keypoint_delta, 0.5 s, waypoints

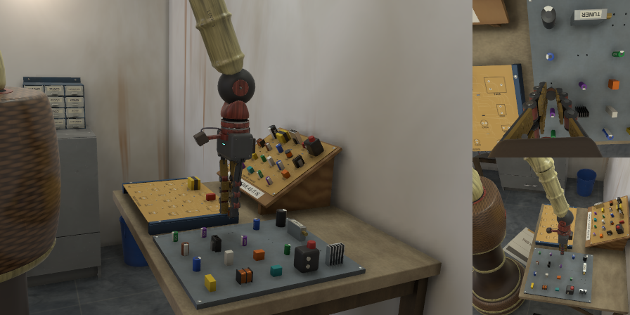R 3 347 967, 0 100 0, 42 0 -91, 16. Camera 412, 1 23 97, 100 -4 0

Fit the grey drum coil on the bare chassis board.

R461496553492500487509500517
